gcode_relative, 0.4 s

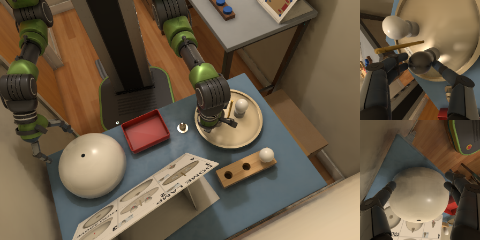R 521 -213 82, 13 20 -97, -86 51 -1, 99, tips 0 -59 146, 12 58 147, -12 58 147. L 529 344 80, -42 38 -82, 61 -56 -57, 48, tips 0 34 144, 12 -32 146, -12 -31 146. Base. Camera 933 168 868, -46 5 -89, 20 98 -5

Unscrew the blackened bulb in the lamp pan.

T1 G91 G1 X0.0 Y0.0 Z0.0 A0.0 B0.0 C0.0 S99.1
T2 G91 G1 X-3.9 Y-0.7 Z1.3 A0.1 B-0.1 C-48.4 S48.6
